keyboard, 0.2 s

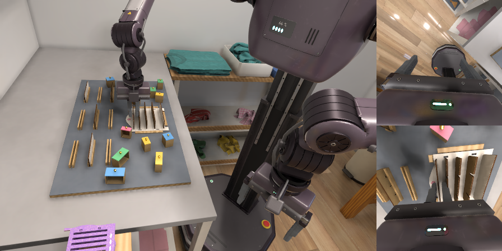R -135 518 698, 0 100 0, 98 0 22, 13. L 236 453 278, 0 100 0, -74 0 68, 110. Base. Camera 564, 9 62 78, 99 -14 0

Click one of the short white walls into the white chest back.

R> a1 r23 s2
